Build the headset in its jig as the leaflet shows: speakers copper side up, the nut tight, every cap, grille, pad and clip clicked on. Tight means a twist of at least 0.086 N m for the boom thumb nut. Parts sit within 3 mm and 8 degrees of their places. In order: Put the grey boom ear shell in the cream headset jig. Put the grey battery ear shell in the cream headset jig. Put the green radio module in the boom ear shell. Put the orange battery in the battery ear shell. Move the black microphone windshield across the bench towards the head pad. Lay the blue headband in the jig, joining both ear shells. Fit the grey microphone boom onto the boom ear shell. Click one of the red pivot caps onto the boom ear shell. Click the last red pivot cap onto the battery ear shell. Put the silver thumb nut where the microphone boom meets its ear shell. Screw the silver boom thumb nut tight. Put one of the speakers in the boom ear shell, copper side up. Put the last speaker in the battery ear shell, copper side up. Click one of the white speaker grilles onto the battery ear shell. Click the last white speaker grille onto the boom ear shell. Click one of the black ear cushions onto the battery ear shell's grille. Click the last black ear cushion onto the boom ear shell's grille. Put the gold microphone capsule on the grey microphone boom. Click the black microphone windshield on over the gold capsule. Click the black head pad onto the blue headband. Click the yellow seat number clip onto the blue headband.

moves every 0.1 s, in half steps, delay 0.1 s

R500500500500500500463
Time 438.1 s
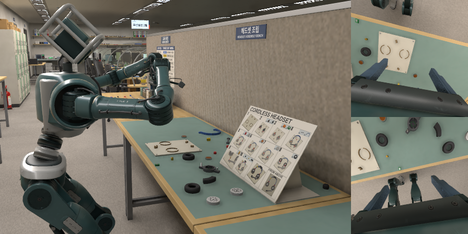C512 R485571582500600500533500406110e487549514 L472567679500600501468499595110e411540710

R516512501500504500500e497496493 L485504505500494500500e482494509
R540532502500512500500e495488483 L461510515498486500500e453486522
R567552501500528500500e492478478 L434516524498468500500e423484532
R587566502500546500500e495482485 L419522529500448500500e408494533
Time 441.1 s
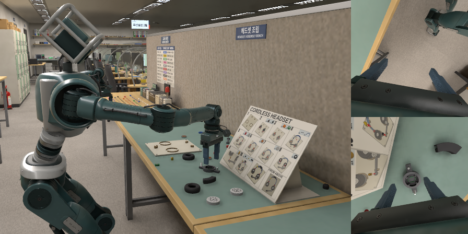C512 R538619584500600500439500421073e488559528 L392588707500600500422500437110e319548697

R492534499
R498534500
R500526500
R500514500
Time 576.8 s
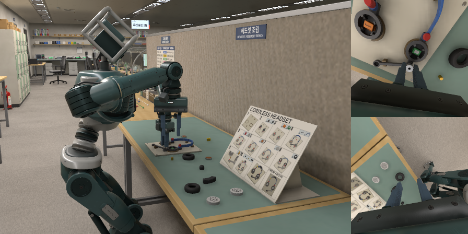C512 R496572519500600500400500503039e432537483 L486620644500600500547500412018e471540713

L500506502500612498500
L500506502500612498500
L500506502500612500500e500496498
L500506502500612500500
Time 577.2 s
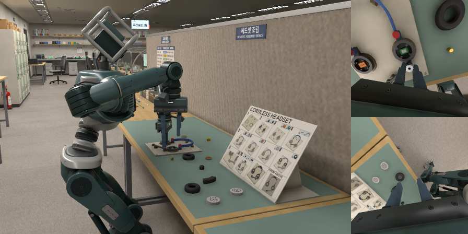C512 R496572518500600500400500503039e432537483 L486620644500600500468500405018e471539712

L500506502500612500500
L500506502500612500500e500496498
L500506502500612500500
L500506502500612500500
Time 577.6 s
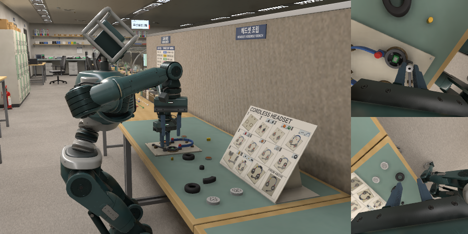C512 R496572519500600500400500503039e433537483 L486620644500600500408500460018e471538712

L501506504500612498500e500496498
L502506502500610498500
L502508502500612498500
L502506502500612500500
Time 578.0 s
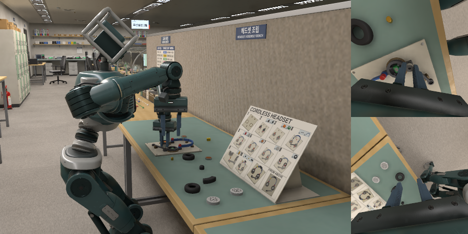C512 R496572519500600500400500503039e433537483 L486620644500600500408500539018e471537712

L502506502500612500500e503496494
L502506502500612498500
L502506502500612498500
L502506502500612498500
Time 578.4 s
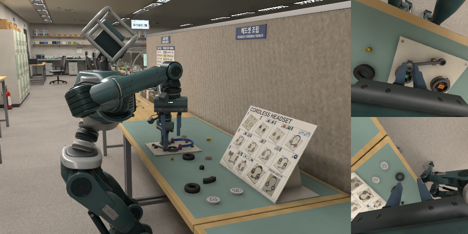C512 R496572519500600500400500503039e432536483 L486620644500600500467500594018e471536711

L502506500500612500500
L502506500500612500500e501494496
L502508500500612498500
L502508500500610498500
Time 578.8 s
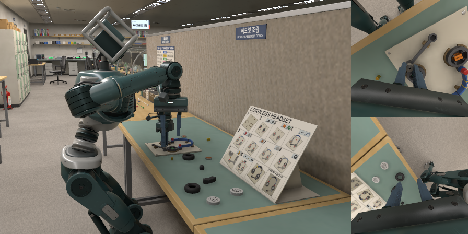C512 R496572519500600500400500503039e432537483 L486621644500600500547500588018e471535711

L502506500500606500500
L502506500500566500500
L500506500500524500500
hold
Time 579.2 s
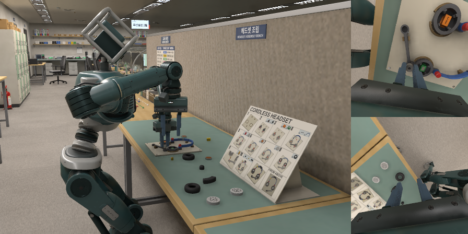C512 R496572519500600500400500503039e433537483 L486621644500600500592500539018e471535711

hold
L500506500500500500510
hold
hold
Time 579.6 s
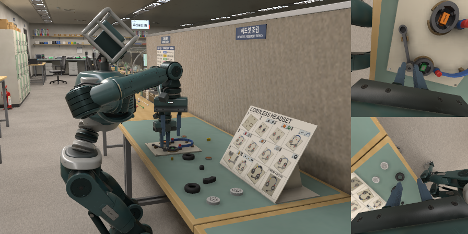C512 R496572519500600500400500503039e433537483 L486621644500600500593500537024e471535711

hold
L500500500500492500500
L500500500500454500500
L500500500500414500500e500494502
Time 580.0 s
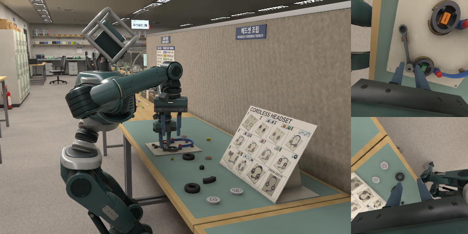C512 R496572519500600500400500503039e433537483 L486621644500600500592500539028e472535711

L500498500500394500500
L500498500500390500500
L500500500500390500500
L500500500500390502500
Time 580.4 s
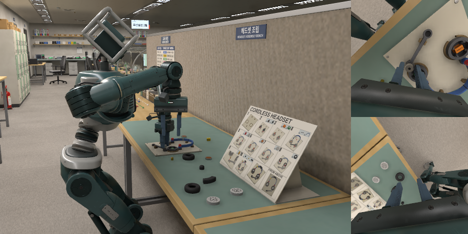C512 R496572519500600500400500503039e432537483 L486621644500600500544500590028e472535711

L500498500500390502500e500498500
L500498500500390500500
L500498500500388500500
L500500500500390500500
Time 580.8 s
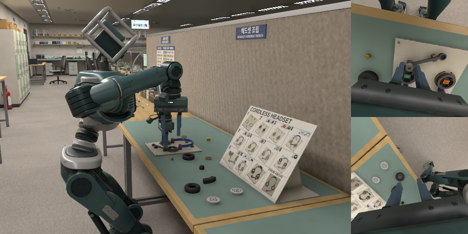C512 R496572519500600500400500503039e432537483 L486621644500600500464500593028e471535711

L502500502500388500500e500500502
L500500500500390500500
L500500500500392500500
L500500500500392500500
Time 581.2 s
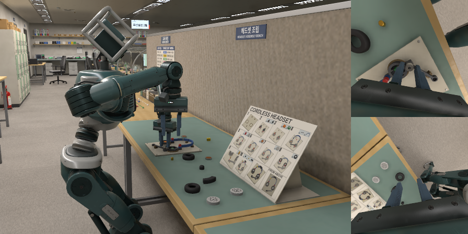C512 R496572519500600500400500503039e432536483 L486621644500600500407500536028e471536711

L500500500500390500500e500500498
L500500500500390502500
L500500500500388502500
L500500500500388500500
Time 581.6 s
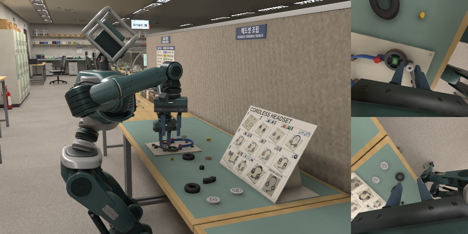C512 R496572519500600500400500503039e432537483 L486621644500600500409500458028e471537712

L500500500500388500500e500500498
L500500500500388500500
L500500500500390500500
L500500500500390500500
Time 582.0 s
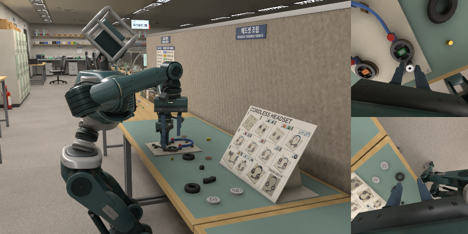C512 R496572519500600500400500503039e432536483 L486621644500600500470500405028e471538712

L500500500500390502500e500502498
L500500500500390502500
L500500500500390500500
L500500500500388500500
